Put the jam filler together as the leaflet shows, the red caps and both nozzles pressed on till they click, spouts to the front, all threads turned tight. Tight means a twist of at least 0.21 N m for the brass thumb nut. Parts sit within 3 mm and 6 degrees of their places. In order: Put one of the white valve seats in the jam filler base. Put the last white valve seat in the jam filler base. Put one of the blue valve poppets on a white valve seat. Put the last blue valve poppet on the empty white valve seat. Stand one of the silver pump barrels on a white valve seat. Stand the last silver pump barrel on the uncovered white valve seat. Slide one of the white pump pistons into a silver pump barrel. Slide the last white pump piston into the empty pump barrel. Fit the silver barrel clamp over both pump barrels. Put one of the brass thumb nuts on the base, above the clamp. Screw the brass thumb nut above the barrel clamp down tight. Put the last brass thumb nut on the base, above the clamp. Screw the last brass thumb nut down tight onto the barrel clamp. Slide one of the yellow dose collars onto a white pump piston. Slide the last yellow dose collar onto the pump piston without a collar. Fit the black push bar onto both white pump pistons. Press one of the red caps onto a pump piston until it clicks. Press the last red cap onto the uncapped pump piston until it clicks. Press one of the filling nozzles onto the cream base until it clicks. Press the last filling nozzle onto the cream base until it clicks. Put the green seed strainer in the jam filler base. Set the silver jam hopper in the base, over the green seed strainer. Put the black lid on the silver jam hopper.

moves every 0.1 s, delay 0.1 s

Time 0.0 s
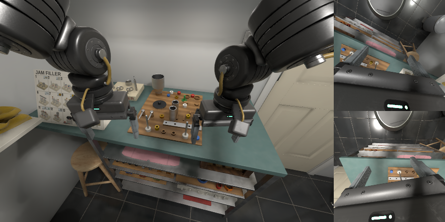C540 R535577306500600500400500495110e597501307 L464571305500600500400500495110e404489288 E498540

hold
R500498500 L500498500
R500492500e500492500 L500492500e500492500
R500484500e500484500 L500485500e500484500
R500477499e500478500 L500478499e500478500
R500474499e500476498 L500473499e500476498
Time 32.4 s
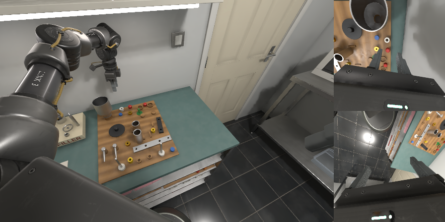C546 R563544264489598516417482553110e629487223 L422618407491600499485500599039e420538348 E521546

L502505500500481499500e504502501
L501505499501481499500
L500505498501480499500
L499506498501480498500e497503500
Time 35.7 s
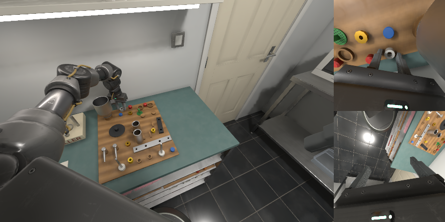C546 R563545264489598516417482553110e629487223 L422660404500600500401501514039e417567348 E521546

hold
hold
hold
hold
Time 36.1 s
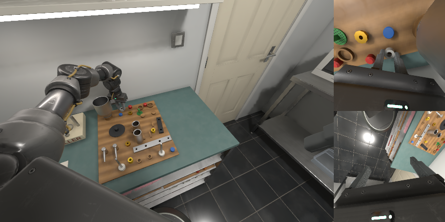C546 R563545264489598516417482553110e629487223 L422660404500600500401501514027e417567348 E521546

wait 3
L500490500
L500478499500501500500
L500464499500502500500
L501454499500503500500
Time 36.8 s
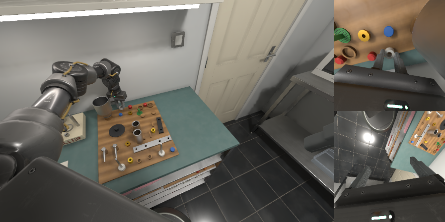C546 R563545264489598516417482553110e629487223 L422652404500600500401500516027e414561347 E521546

L503447499500506500500
L505444499500510500500e495459497
L507445499500514500500e501458498
L508449499499517500500e506462498
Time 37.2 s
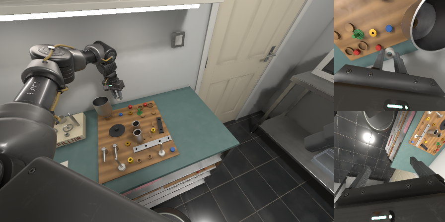C546 R563544264489598516417482553110e629487223 L423632404501600501403500526027e410550346 E521546

L508457499500516500500e506468498
L505469499500512501500e506476498
L503483500500507500500
L501494500
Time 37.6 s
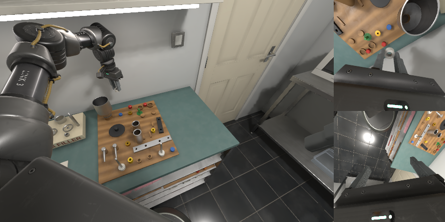C546 R563544264489598516417482553110e629487224 L426616404500600500410500545027e412536345 E521546

hold
hold
hold
B500500503
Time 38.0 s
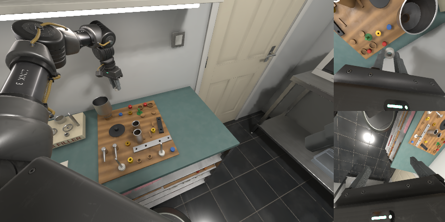C546 R563544264489598516417482553110e629487223 L426616404501600500411501545027e412535345 E521546

B500500514
B500500531
L497500500 B500500547
L496501500 B500500559
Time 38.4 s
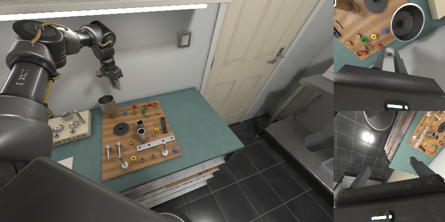C546 R563544264489598516417482553110e628487221 L426615404500600500411500545027e414535347 E521546

R497499501 B500500566
L498500499 B500500571
R500500500 B500500572
B500500568
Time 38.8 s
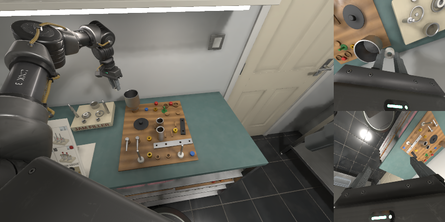C546 R563544264489598516417482553110e629487223 L425616404501600500411501545027e411535345 E521546

B500500558
L501500500 B500500547
R501500499 L502499500 B500500532
L503499500500500501500 B500500516
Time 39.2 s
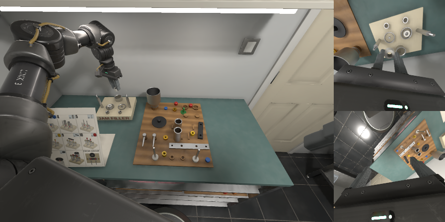C546 R563544264490598516417483553110e629487222 L426616404501600500411501545027e413535346 E521546

R503500498 L504499500
hold
hold
hold
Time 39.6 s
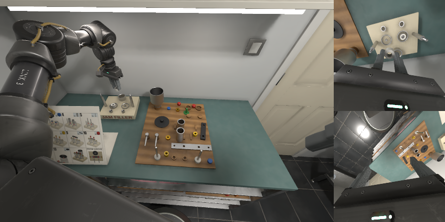C546 R563544264489598516417482553110e629487223 L426616404500600500411500545027e412535345 E521546

R498500500
hold
hold
hold
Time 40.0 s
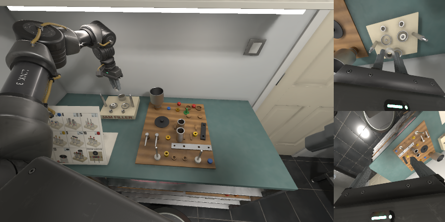C546 R563544264490598516417482553110e629487223 L426616404500600500411500545027e413535345 E521546

L503507500500506500500
L505516501500512500500
L506524500500515500500
L507528500500515500500
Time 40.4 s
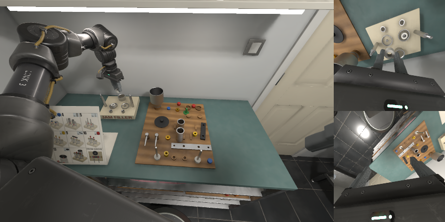C546 R563544264489598516417482553110e629487224 L427620404500600500416500555027e413537346 E521546

L507535500500514500500
L507540500500513500500
L505539500500509500500
L503535500501505500500
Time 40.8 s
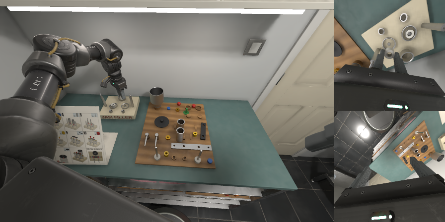C546 R563544264489598516417482553110e629487223 L430635404500600499428500570027e415544347 E521546

L501527500501502500500
L499519499
L500509499
hold
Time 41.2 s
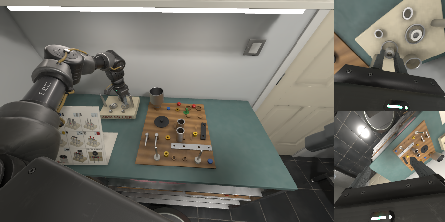C546 R563544264489598516417482553110e629487223 L430645404500600500430500572027e416552348 E521546

L500499500
hold
hold
L500500500
hold
L500500500
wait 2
L499504499
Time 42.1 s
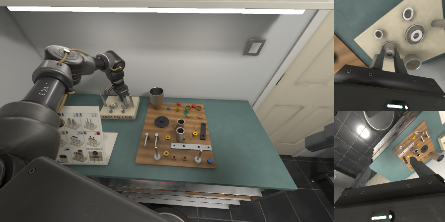C546 R563544264489598516417482553110e629487223 L430645404500600500430500572027e416552348 E521546

L499508499
L499512499
L500513500
hold
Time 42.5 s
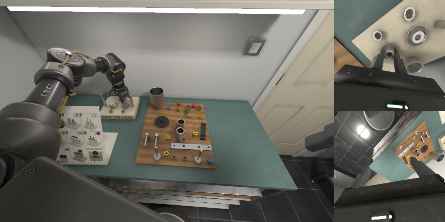C546 R563544264489598516417482553110e629487223 L430650404500600500430500572027e417555348 E521546

L500502500
hold
hold
hold
L500501500500501500510
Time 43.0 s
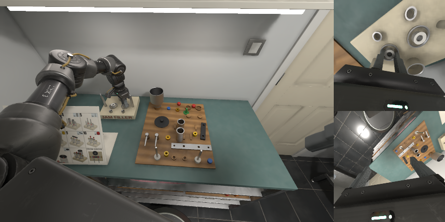C546 R563544264489598516417482553110e629487223 L430650404500600500430500572027e416555348 E521546

L500501500500501500509
hold
hold
L500495500
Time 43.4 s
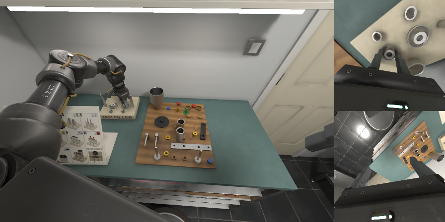C546 R563544264489598516417482553110e629487223 L430650404500600500431500572036e416555348 E521546

L500486500
L501472499500501500500
L503461495499503500500
L508457489499508500500
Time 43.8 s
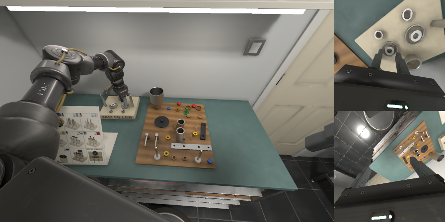C546 R563544264489598516417482553110e629487223 L430641403500600500432500574036e414549347 E521546

L513461481499514501500
L516471475499518501500
L518481474499520501500
L519489474499520501500
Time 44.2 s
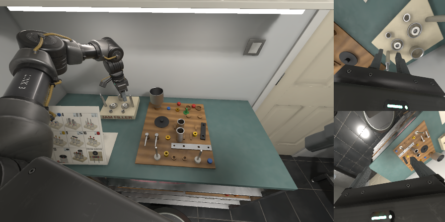C546 R563544264489598516417482553110e629487224 L436628394499600499451500587036e408539345 E521546

L520494474499520501500
L520498475499520500500
L520499475499520500500
L520499476500520501500
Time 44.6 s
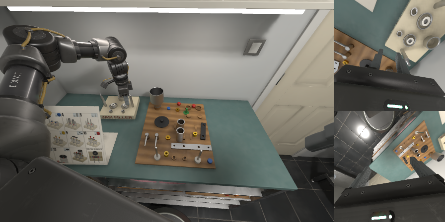C546 R563544264489598516417482553110e629487223 L444626385498600499474500597036e407537343 E521546

L520499477500519501500
L521500477499519501500e506493501
L521500477499520501500e509493502
L521500477500520501500e509494502
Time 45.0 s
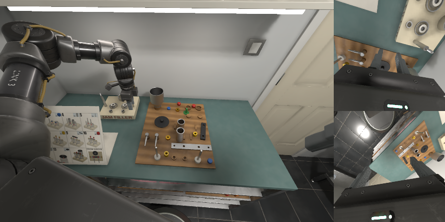C546 R563544264489598516417482553110e629487223 L452626375496600500502500600036e408535343 E521546

L521499478500520501500
L521499478500519501500
L522500479500519500500
L522500479500520500500
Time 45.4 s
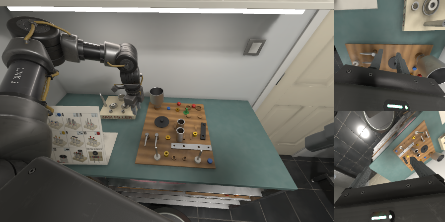C546 R563544264489598516417482553110e629487223 L461626366495600502530500595036e412533345 E521546

L523500479500520501500
L523499479500520501500
L524499480500520501500
L523499480500520501500e522493503
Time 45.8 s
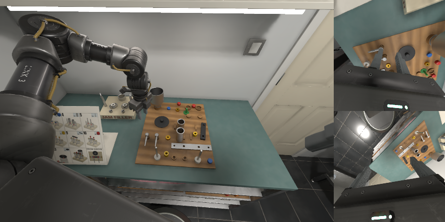C546 R563544264489598516417482553110e629487223 L470626358494600504556500583036e419532346 E521546

L524500481500520500500
L524500481501520500500
L524500481501520500500
L524500482501519501500
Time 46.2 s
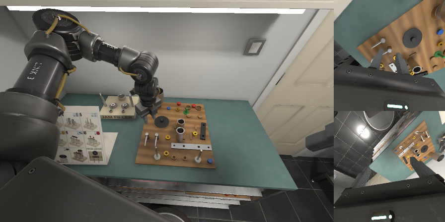C546 R563544264489598516417482553110e629487223 L480625350495600507577500564036e428530348 E521546

L525499483500519501500
L526499483500520500500
L526499483501520500500
L525500483501519500500e530495498
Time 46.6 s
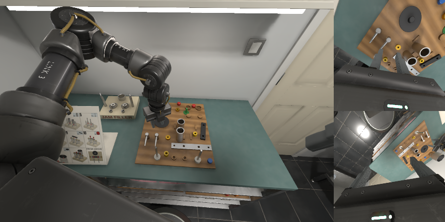C546 R563544264489598516417482553110e629487223 L490625343496600508592500540036e439529348 E521546

L526500483501519500500
L526499484501520500500
L527499484501520500500
L527500485501520500500
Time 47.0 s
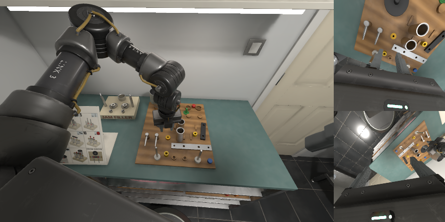C546 R563544264489598516417482553110e629487223 L501625336498599511599500512036e451527348 E521546

L527500485501520500500
L528499485501520499500
L528499485501519499500
L528500485500520499500
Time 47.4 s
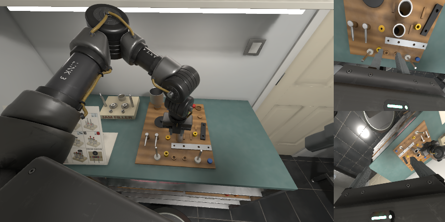C546 R563544264489598516417482553110e629487223 L514625330503599513598500481036e465527345 E521546

L529500485501520500500e526498492
L529500487501520500500e525497491
L529499487501520499500e523498491
L529499487501519499500
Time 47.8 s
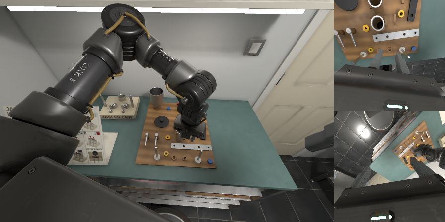C546 R563544264489598516417482553110e629487223 L525625325506599512590500457036e473527342 E521546

L529499487501519499500
L522500490500515499500
L511500495500508499500
hold
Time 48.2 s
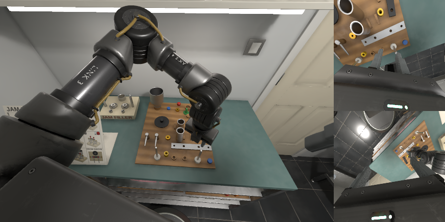C546 R563545264489598516417482553110e629487224 L535625320510599511577500437036e481527339 E521546

hold
hold
L512500495500508500500
L525500490501516500500
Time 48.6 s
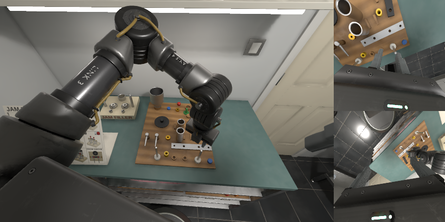C546 R563544264489598516417482553110e629487223 L537625319511599511574499433036e483528338 E521546

L532499488501520499500
L532500488501520499500
L529507489501519499500
L525516490500517499500
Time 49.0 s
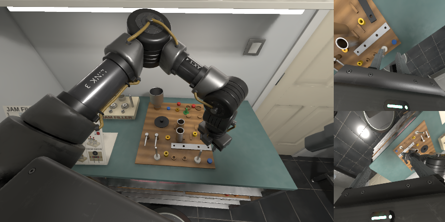C546 R563545264489598516417482553110e629487224 L549626315514599509553500415036e491529334 E521546

L516532495500510499500e517523495
L508545498500504499500e513532499
L502550499e509536501
L500547500
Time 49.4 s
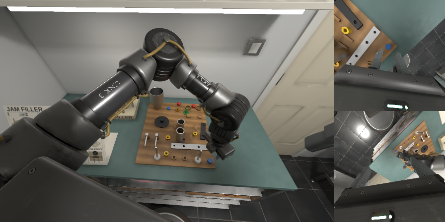C546 R563544264489598516417482553110e629487223 L554640313515599507544500410036e497537333 E521546

L499536500
L499525500
L499513500
hold
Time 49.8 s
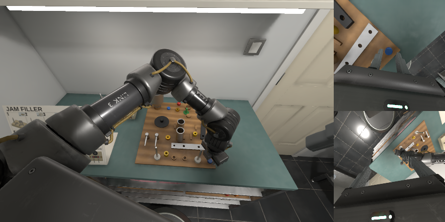C546 R563544264489598516417482553110e629487223 L554653313515599507545500410036e499549333 E521546

hold
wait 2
L500505501e498509502
L501511502e499518502
L500514501e500519500
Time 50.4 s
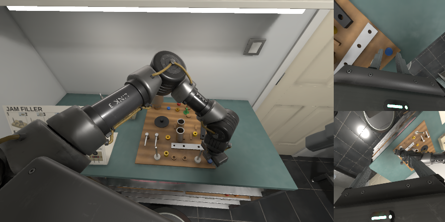C546 R563544264489598516417482553110e629487223 L554654313516598507545500411036e499551333 E521546

L500512501501500500500e501513499
L500507500
hold
hold
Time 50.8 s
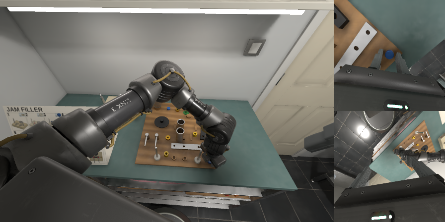C546 R563545263489598516417482553110e629487223 L554659313515598508545500410036e499557333 E521546

L499500500500500500479
hold
hold
hold
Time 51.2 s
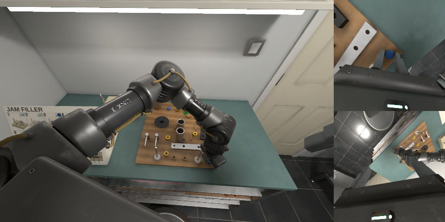C546 R563545264489598516417482553110e629487224 L554660313515598508545500410024e499558333 E521546

hold
hold
L500489500500500500490
L500478500
L500464500
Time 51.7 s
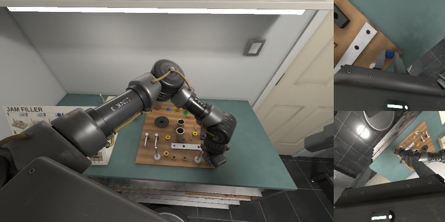C546 R563545264489598516417482553110e629487223 L554657313516598508545500411023e498557333 E521546

L499456500
L493449505500498500500
L485449509499495500500
L473456517499491501500
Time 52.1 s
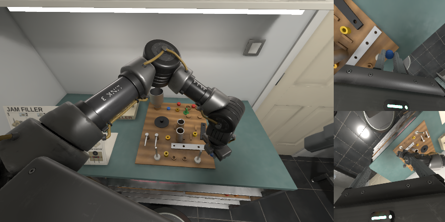C546 R563545264489598516417482553110e629487224 L552638315516598509546500411023e495544335 E521546

L463466524500488501500
L456475530500486501500e457477516
L453483531500485500500e453482516
L451489531500485500500
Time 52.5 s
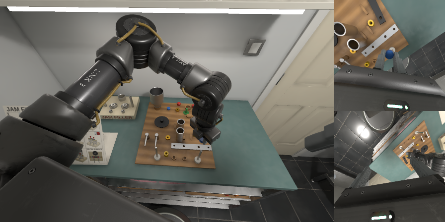C546 R563544264489598516417482553110e629487223 L537625325514598511561500421023e481532341 E521546

L451492532500484500500
L450495532500484501500
L450496532500484501500
L450497532500484501500e450497506
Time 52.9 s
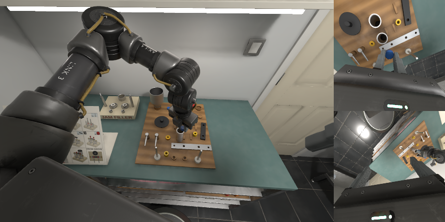C546 R563544264489598516417482553110e629487223 L517622337511598514577500436023e460528347 E521546

L450498532500484500500e449497503
L450498531500484500500
L450498531500484500500
L450497532500484501500
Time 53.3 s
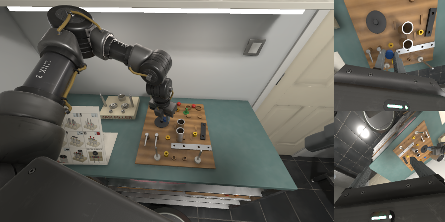C546 R563544264489598516417482553110e629487223 L496621350508598516590500455023e438528348 E521546

L450497532500484501500
L450498532500484500500e457502491
L450498532500484500500
L450497532501484500500
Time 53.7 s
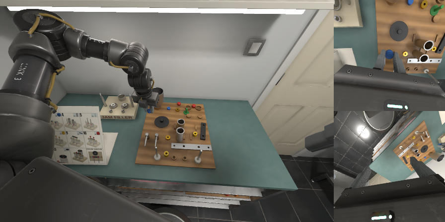C546 R563544264489598516417482553110e629487223 L475620363504599516597500477023e419529346 E521546

L450497531501484500500
L450498531500484501500
L451498531500484501500e476502490
L451498532501484500500e479501490
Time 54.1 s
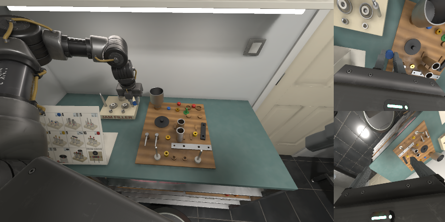C546 R563544264489598516417482553110e629487223 L455619376500599517600500500023e404531341 E521546

L451498532501484500500
L450500531500484501500
L451503530500484501500
L451508530501484501500
